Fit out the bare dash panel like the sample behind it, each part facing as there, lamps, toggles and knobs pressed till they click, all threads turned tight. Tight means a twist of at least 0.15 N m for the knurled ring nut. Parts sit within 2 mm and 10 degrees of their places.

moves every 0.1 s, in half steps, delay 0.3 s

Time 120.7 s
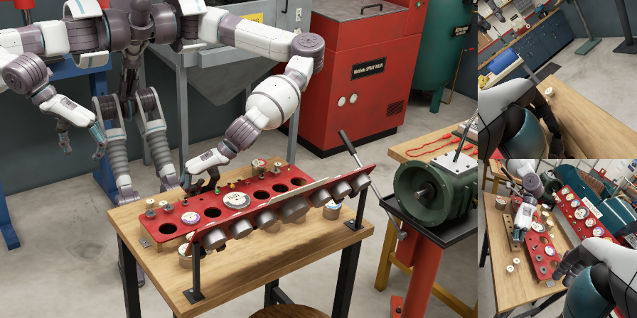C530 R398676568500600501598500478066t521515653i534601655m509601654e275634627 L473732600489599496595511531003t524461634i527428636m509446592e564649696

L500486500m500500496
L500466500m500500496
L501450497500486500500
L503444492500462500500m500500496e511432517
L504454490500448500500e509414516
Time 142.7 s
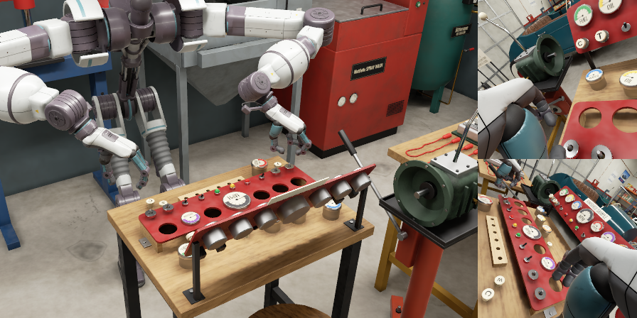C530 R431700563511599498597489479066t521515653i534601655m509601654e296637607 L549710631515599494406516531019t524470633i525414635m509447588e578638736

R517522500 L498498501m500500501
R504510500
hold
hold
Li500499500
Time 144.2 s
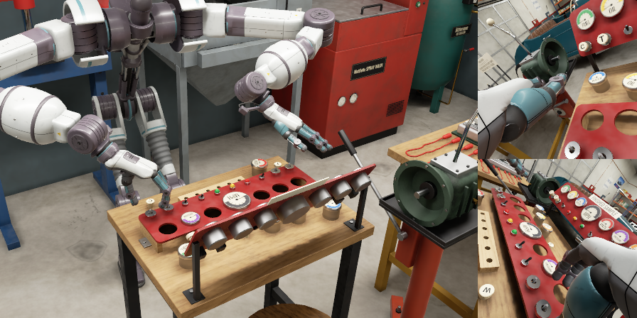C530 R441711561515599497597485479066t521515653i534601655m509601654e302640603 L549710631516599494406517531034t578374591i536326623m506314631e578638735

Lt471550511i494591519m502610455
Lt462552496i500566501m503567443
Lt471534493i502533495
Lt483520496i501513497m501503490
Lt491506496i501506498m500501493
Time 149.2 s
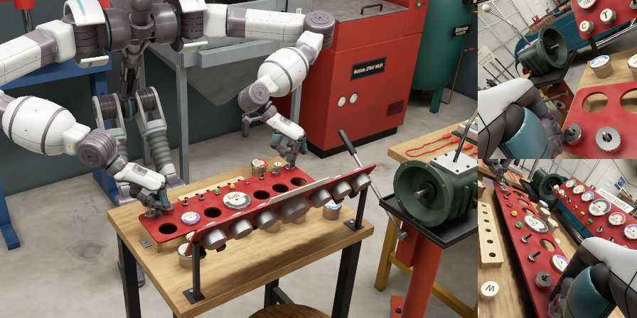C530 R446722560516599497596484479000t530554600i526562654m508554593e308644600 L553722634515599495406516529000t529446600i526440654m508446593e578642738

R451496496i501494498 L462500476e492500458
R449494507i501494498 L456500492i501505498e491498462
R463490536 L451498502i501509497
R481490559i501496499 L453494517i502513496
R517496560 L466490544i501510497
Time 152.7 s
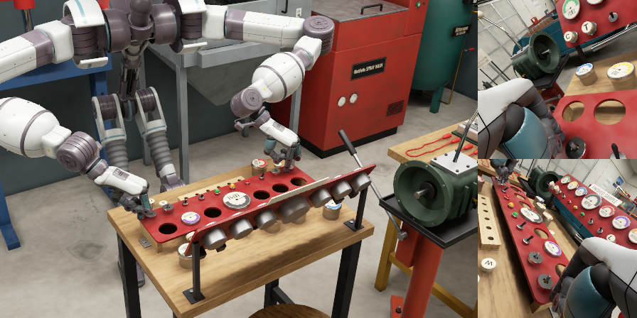C530 R435721556516599496596484479000t530555600i526559653m508554593e299644605 L544721626516599495406516530000t530445600i526440654m508446593e577643727

L546508540
Ri500501501 L538510519
L517504506
hold
hold
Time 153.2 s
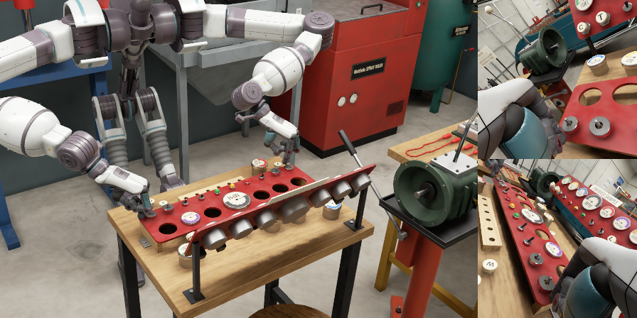C530 R435721557516599496596484479000t530555600i526559653m508554593e299644605 L547721639516599495406516530000t530445600i526443652m508446593e578642738

Ri500499500
hold
R500498504 L503500497
R495496530 L515500483
R496494553 L527500470
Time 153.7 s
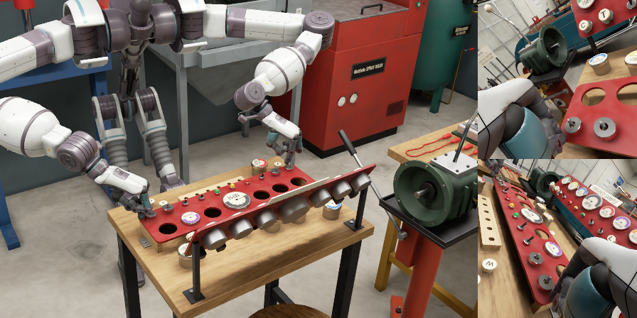C530 R435721557516599497596484479000t530555600i526560654m508554593e299644605 L548721639516599495406516530000t530445600i526443652m508446593e579642740

R519502557498500501500e498492501 L524500462
R547508542e529494482 L510500455i500499501
R558512509e545500471 L493502451i500501500
R547512477e543506474 L478506457i500502500
R527508461e535506480 L464506475
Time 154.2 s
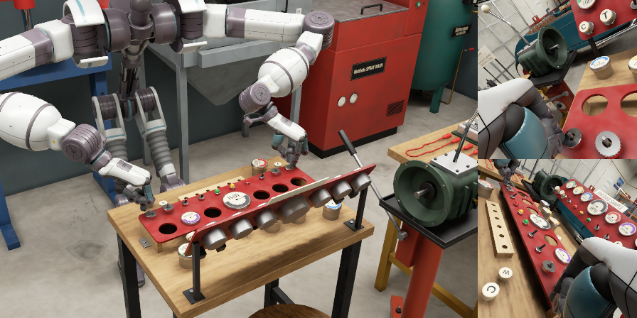C530 R439720568516599495596484479000t530554600i526560654m508554593e300643605 L553721633516599495406516529000t530445600i525438654m508446593e578642737

R513500456e523500487 L458500491i501506498
R494500457e509500494 L452498504
R479500463e496500501 L450492516
R464500474i500497499 L463488543i501507498e502494510
R456498487i500496499 L488488561i500503499
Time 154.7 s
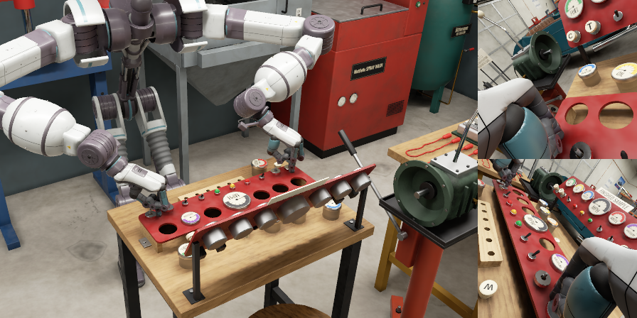C530 R447722561515599496596484479000t530554600i526562654m508554593e307644600 L547721626516599494406517530000t530445600i525433656m508446593e577642729

R452496500i501494498 L524500559500500500500i500501500
R454494510i501493498 L551512540i500499500
R465490536 L554512506e507494538
R482492557i500497499 L545506478i500501500
R516502556i500499500 L527500459
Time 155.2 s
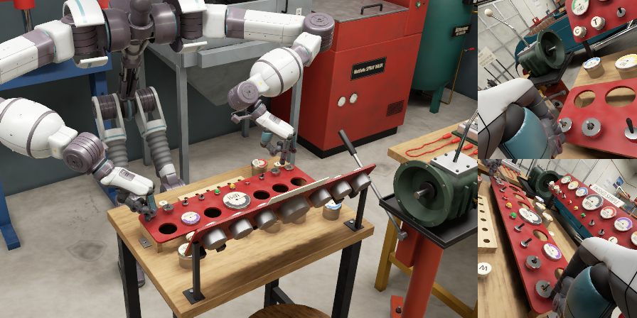C530 R438721556516599496596484479000t530555600i526561654m508554593e303644603 L544720637516599495406517530000t529446600i526441653m508446593e578642734

R546510540i500501500e527498483 L510500455i500502499
R558514509e546500471 L493504455i500502500
R548510479e545496471 L478504461i500502499
R528506463 L464506475
R513498456 L457500489i501507498
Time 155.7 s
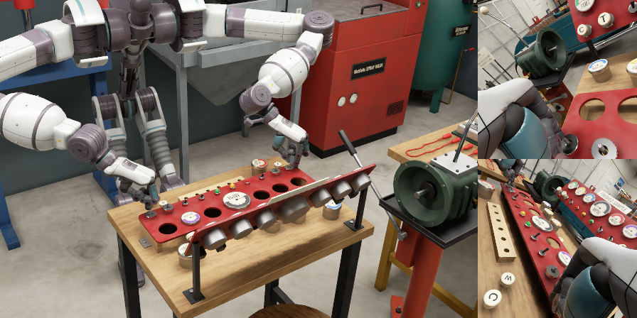C530 R442721567515599496596484479000t530554600i526560654m508554593e302643603 L553721630516599495406517529000t530445600i525437655m508446593e578641734

R493500455i499502501 L451496502i501507498
R478502461 L449496518i501509497e495498483
R464500475i500498499 L463492543i501508497e503494512
R459500488i500496499 L486490562e508494542
R454498499i500497499 L524502559i500499500e511502565
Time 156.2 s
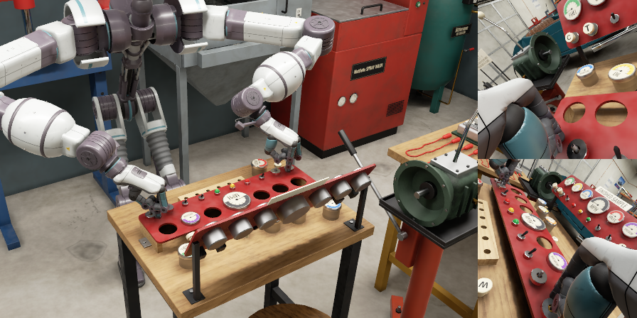C530 R446722559516599496596484479000t530554600i525563655m508554593e308644600 L544721626516599495406517530000t530445600i526438654m508446593e577643727

R456494503 L550510538e512498566
R470496506i501494498 L556512506i500498501
R486498501i501493498 L544506476
Ri501496499 L527502459
Ri500499500 L510502455
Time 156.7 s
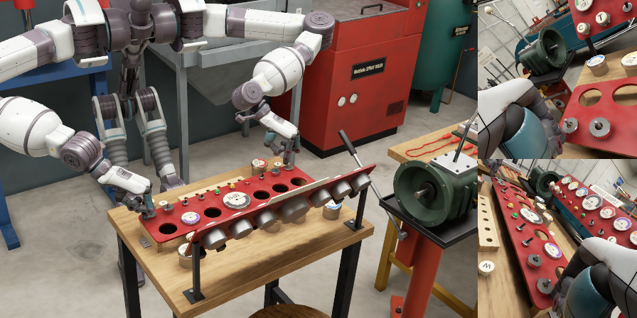C530 R436721557516599496596484479000t530555600i525563655m508554593e301643604 L548721638516599495406517530000t529446600i526441653m508446593e578642737

L492502458i500502499
L477502464e493498455
L463500478i500505498e492498458
L456500492i501507498e493500466
L452500504i501508498
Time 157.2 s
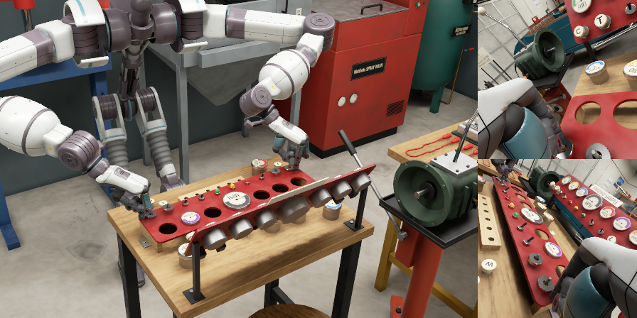C530 R435721557515599496596484479000t530555600i526561654m508554593e300644605 L552721629516599495406516530000t530445600i525436655m508446593e578642734

L453498517
L468494543i501507498
L490490560i500502499
L523500558i500499500e513492564
L546512540i500499500
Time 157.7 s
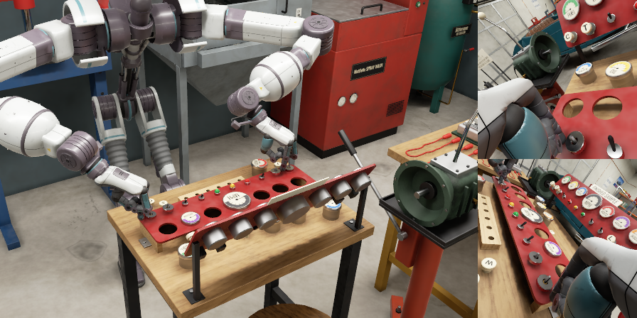C530 R435721556515599496596484479000t530555600i526561654m508554593e300643605 L541720630516599495406517530000t530445600i526442653m508446593e577642728

L540512519i500498501
hold
Li500499500
Li500501500
hold
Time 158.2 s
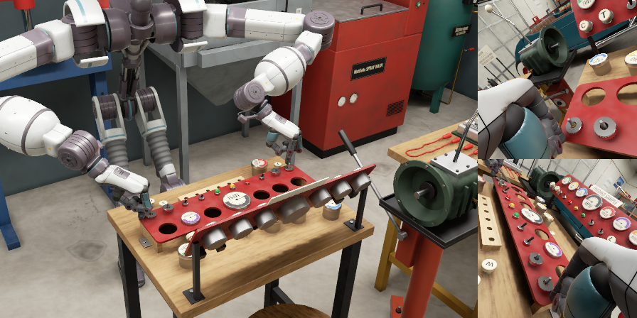C530 R435721557515599496596484479000t530555600i526561654m508554593e300643605 L548721639516599495406516530000t529446600i526440654m508446593e579642740

hold
R496496532
R495496558
R516502561
R545508542
